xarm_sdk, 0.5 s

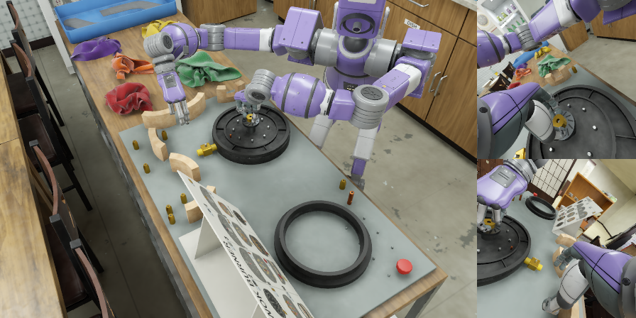R 482 -451 144, 0 0 -100, 71 71 0, 68, tips 15 5 124, 24 88 126, 6 88 125, -10 40 66. L 369 -257 106, 0 1 -100, 57 82 1, 23, tips 15 -27 124, 24 -65 125, 6 -64 125, -10 -42 57. Base. Camera 1280 175 967, -61 -32 -73, -43 90 -4
right.set_servo_cartesian([481.8, -451.5, 143.9, -179.8, -0.1, 135.0])
right.set_gripper_position(600)
right.move_thumb(14.9, 5.2, 124.2)
right.move_index(23.5, 88.1, 125.7)
right.move_middle(6.4, 88.0, 124.8)
right.move_ring(-10.3, 40.3, 65.5)
left.set_servo_cartesian([368.9, -256.7, 105.8, 179.6, -0.6, 145.3])
left.set_gripper_position(203)
left.move_thumb(15.4, -26.5, 124.3)
left.move_index(23.9, -64.8, 125.1)
left.move_middle(5.8, -64.1, 124.6)
left.move_ring(-10.2, -41.6, 56.6)
base.move(0.0, 0.0, 0.0)

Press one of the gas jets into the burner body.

right.set_servo_cartesian([481.4, -451.7, 143.6, -179.8, -0.1, 135.0])
right.set_gripper_position(602)
right.move_thumb(15.0, 5.9, 124.2)
right.move_index(23.5, 88.3, 125.7)
right.move_middle(6.3, 87.6, 124.8)
right.move_ring(-10.4, 40.6, 64.9)
left.set_servo_cartesian([369.2, -256.1, 105.2, 179.0, -0.2, 186.1])
left.set_gripper_position(306)
left.move_thumb(15.4, -21.2, 124.4)
left.move_index(24.0, -71.5, 125.0)
left.move_middle(5.8, -70.6, 124.6)
left.move_ring(-10.2, -40.4, 63.2)
